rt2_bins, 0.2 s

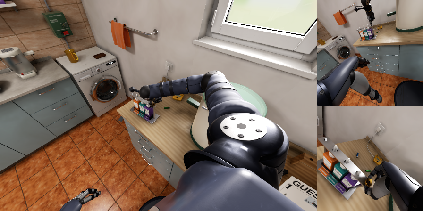R 543 -427 174, 0 0 -100, 38 -92 0, 15, tips 15 26 124, 16 67 125, 7 45 69, -10 42 62, -21 41 56. L 304 120 146, -18 -29 -94, -66 74 -10, 96, tips 15 12 123, 21 -106 124, 4 -106 125, -13 -107 122, -28 -104 102. Base. Head -44 47. Camera 107 -56 777, 49 -47 -73, -69 -72 0

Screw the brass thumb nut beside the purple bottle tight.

0 128 128 128 128 128 128 214 121 130 128 134 127 128 128 128 128 128 128 128 128 128 128 128 128 128 128 128 128 0 128 128 128 128 128 128 128 128 128 128 128 128 128 128 128 128 128 128 128 128
